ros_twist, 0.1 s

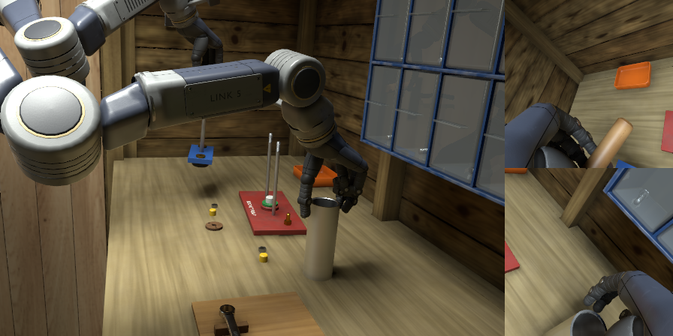R 670 -157 122, -4 2 -100, 90 43 -3, 66, tips 15 7 124, 23 87 125, 6 87 125, -10 40 66, -21 39 60. L 498 235 283, 0 0 -100, -71 -71 0, 18, tips 14 -25 125, 20 -64 125, 3 -54 126, -13 -54 122, -28 -57 109. Base. Camera 429 -817 377, 17 95 -27, 99 -16 5

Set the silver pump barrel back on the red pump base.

right_twist: {linear: {x: 0.000, y: 0.000, z: 0.000}, angular: {x: 0.00, y: 0.00, z: 0.00}}
right_gripper: {position: 0.064}
right_thumb: {thumb_x: 0.000, thumb_y: 0.030, thumb_z: 0.000}
right_index: {index_x: 0.000, index_y: -0.021, index_z: 0.000}
right_middle: {middle_x: 0.000, middle_y: -0.022, middle_z: 0.002}
right_ring: {ring_x: 0.000, ring_y: 0.000, ring_z: 0.000}
right_little: {little_x: 0.000, little_y: 0.000, little_z: 0.000}
left_twist: {linear: {x: 0.000, y: 0.000, z: 0.000}, angular: {x: 0.00, y: 0.00, z: 0.00}}
left_gripper: {position: 0.004}
left_thumb: {thumb_x: 0.000, thumb_y: 0.000, thumb_z: 0.000}
left_index: {index_x: 0.000, index_y: 0.000, index_z: 0.000}
left_middle: {middle_x: 0.000, middle_y: 0.000, middle_z: 0.000}
left_ring: {ring_x: 0.000, ring_y: 0.000, ring_z: 0.000}
left_little: {little_x: 0.000, little_y: 0.000, little_z: 0.000}
cmd_vel: {linear: {x: 0.000, y: 0.000}, angular: {z: 0.00}}
